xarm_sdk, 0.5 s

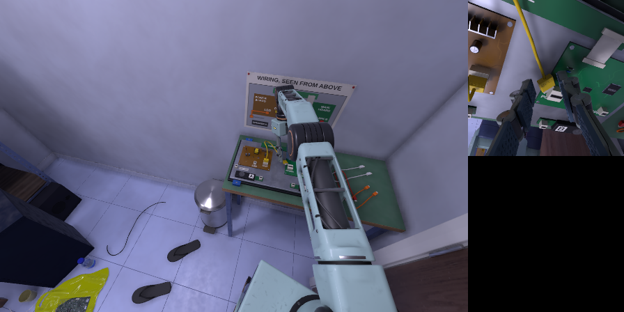R 578 251 64, -24 -30 -92, 81 -59 -2, 33. Base. Camera -15 174 741, 54 32 -78, 51 -86 0
arm.set_servo_cartesian([577.7, 250.6, 64.2, -178.8, 22.6, 54.3])
arm.set_gripper_position(203)
base.move(0.0, 0.0, 0.0)

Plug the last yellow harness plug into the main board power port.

arm.set_servo_cartesian([575.9, 248.0, 53.8, -178.4, 23.0, 54.6])
base.move(0.0, 0.1, 0.0)
